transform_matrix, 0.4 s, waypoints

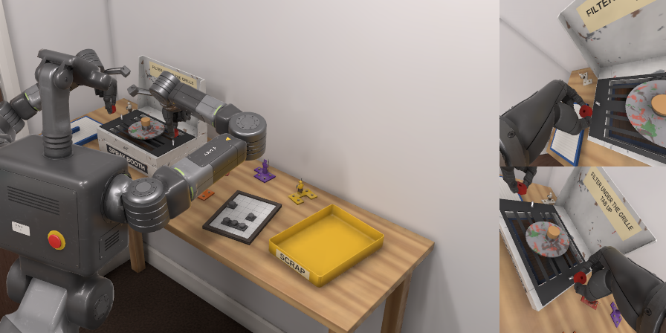R 553 -1 142, 0 1 -100, 96 27 0, 10, tips 15 30 124, 15 66 125, 6 45 63, -10 43 56, -22 41 51. L 605 260 142, 1 0 -100, -95 -32 -1, 11, tips 15 -29 124, 15 -65 125, 6 -45 63, -10 -42 56, -22 -42 51. Base. Camera -891 -887 1087, 77 34 -54, 40 -91 1
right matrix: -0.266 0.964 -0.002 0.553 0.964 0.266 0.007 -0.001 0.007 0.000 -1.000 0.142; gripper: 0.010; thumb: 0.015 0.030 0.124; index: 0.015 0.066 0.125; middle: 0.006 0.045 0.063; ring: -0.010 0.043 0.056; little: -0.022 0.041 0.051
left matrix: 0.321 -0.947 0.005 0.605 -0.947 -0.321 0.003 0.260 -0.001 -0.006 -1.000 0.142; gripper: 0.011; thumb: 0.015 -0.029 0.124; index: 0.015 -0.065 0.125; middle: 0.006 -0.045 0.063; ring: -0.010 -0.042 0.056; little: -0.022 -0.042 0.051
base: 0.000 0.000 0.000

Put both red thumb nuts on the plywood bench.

right matrix: 0.035 0.999 0.004 0.534 0.999 -0.035 0.001 -0.029 0.001 0.004 -1.000 0.140; gripper: 0.000; thumb: 0.015 0.041 0.121; index: 0.017 0.054 0.122; middle: 0.006 0.044 0.062; ring: -0.010 0.044 0.055; little: -0.021 0.041 0.051
left matrix: 0.109 -0.994 0.002 0.519 -0.994 -0.109 -0.002 0.309 0.003 -0.002 -1.000 0.132; gripper: 0.000; thumb: 0.016 -0.040 0.121; index: 0.017 -0.053 0.122; middle: 0.006 -0.045 0.062; ring: -0.011 -0.042 0.057
